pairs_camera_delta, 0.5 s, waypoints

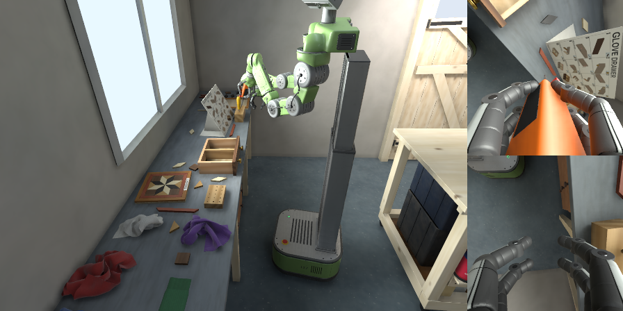R 192 -378 2131, 9 86 51, -97 -5 26, 36, tips 19 -26 147, 18 26 147, -18 26 147, -18 -26 146. L 72 -393 1743, -19 54 82, -70 -66 28, 15, tips 20 14 144, 18 -17 145, -18 -19 145, -18 18 145. Base. Camera 1729, -5 -86 -51

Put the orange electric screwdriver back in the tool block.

R: position x=+0 y=+1 z=+8 rotation rx=-0.4 ry=+0.1 rz=+0.0 grip=+1 thumb thumb_x=+0 thumb_y=+0 thumb_z=+0 index index_x=+0 index_y=+0 index_z=+0 middle middle_x=+0 middle_y=+0 middle_z=+0 ring ring_x=+0 ring_y=+0 ring_z=+0 | L: position x=+0 y=-3 z=+7 rotation rx=-0.5 ry=+0.0 rz=+0.0 grip=-15 thumb thumb_x=-2 thumb_y=-30 thumb_z=-19 index index_x=-2 index_y=+45 index_z=-33 middle middle_x=-2 middle_y=+47 middle_z=-34 ring ring_x=+0 ring_y=-47 ring_z=-34 | base forward=+44 left=-84 turn_left=-2.0
